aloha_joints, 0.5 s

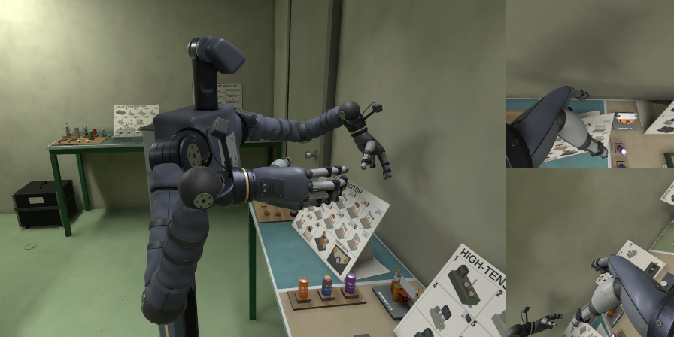R joints 13 36 44 129 91 -77 74, 424 -315 510, 32 95 -4, 95 -32 -1, 96, tips 15 -12 123, 21 106 124, 4 106 125, -13 107 122, -28 104 102. L joints 67 54 -49 112 66 -90 107, 560 214 346, 12 -61 -78, -67 -63 39, 96, tips 15 12 123, 24 -106 124, 6 -106 125, -10 -41 66, -22 -39 59. Torso joints 837. Base. Camera 508 -933 711, -30 90 -32, 95 32 0
[1.172, 0.945, -0.856, 1.951, 1.153, -1.575, 1.867, 1.00, 0.015, 0.012, 0.123, 0.024, -0.106, 0.124, 0.006, -0.106, 0.125, -0.010, -0.041, 0.066, -0.022, -0.039, 0.059, 0.224, 0.628, 0.774, 2.259, 1.587, -1.349, 1.298, 1.00, 0.015, -0.012, 0.123, 0.021, 0.106, 0.124, 0.004, 0.106, 0.125, -0.013, 0.107, 0.122, -0.028, 0.104, 0.102, 0.837, 0.000, 0.000, 0.000]

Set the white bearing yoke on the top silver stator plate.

[0.770, 1.141, -0.381, 2.119, 1.032, -1.558, 1.503, 1.00, 0.016, 0.011, 0.123, 0.024, -0.106, 0.124, 0.006, -0.106, 0.125, -0.010, -0.040, 0.065, -0.021, -0.039, 0.059, 0.220, 0.623, 0.776, 2.260, 1.586, -1.349, 1.294, 1.00, 0.015, -0.012, 0.123, 0.021, 0.106, 0.124, 0.004, 0.106, 0.125, -0.013, 0.107, 0.122, -0.028, 0.104, 0.102, 0.839, 0.000, 0.000, 0.000]
